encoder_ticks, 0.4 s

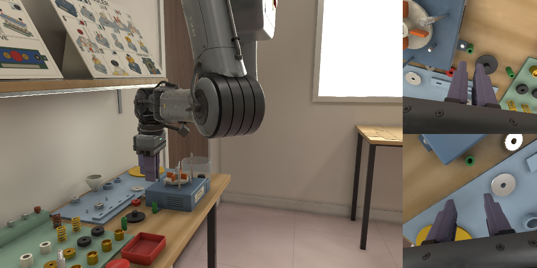R joints -9 6 -35 101 21 -91 38, 319 -80 66, 0 0 -100, 39 92 0, 43. L joints -23 23 -42 124 17 -89 35, 210 106 114, 5 -4 -100, -9 100 -4, 13. Torso joints 579. Base. Camera -174 819 383, 31 -93 -19, -95 -31 -1
1950,2121,1647,3200,2285,1014,2481,43,1787,2308,1572,3464,2236,1036,2450,13,579,0,0,2048

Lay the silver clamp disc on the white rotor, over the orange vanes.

2022,2058,1584,3074,2328,1050,2571,53,1674,2212,1794,3448,2231,1058,2274,13,579,0,0,2048
